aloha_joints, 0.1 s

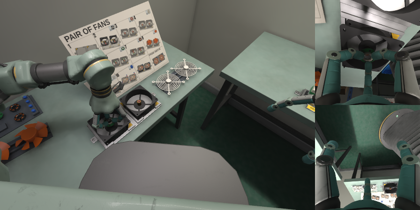R joints 110 80 -91 137 -117 125 91, 297 -356 195, 0 0 -100, -24 97 0, 142, tips 0 -82 147, 71 41 147, -71 41 147. L joints 74 47 -83 126 -135 122 -47, 354 213 44, -16 8 -98, 10 -99 -9, 20, tips 0 19 132, 16 -8 132, -16 -7 132. Torso joints 319. Base. Camera 97 5 543, 57 5 -82, 8 -100 0
[1.299, 0.814, -1.457, 2.193, -2.361, 2.125, -0.821, 0.14, 0.000, 0.019, 0.132, 0.016, -0.008, 0.132, -0.016, -0.007, 0.132, 1.926, 1.401, -1.585, 2.394, -2.050, 2.179, 1.587, 1.00, 0.000, -0.082, 0.147, 0.071, 0.041, 0.147, -0.071, 0.041, 0.147, 0.319, 0.000, 0.000, 0.000]

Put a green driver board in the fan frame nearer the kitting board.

[1.287, 0.808, -1.471, 2.164, -2.360, 2.112, -0.845, 0.04, 0.000, 0.015, 0.129, 0.012, -0.004, 0.129, -0.011, -0.005, 0.129, 1.926, 1.401, -1.585, 2.394, -2.050, 2.179, 1.587, 1.00, 0.000, -0.082, 0.147, 0.071, 0.041, 0.147, -0.071, 0.041, 0.147, 0.318, 0.000, 0.000, 0.000]
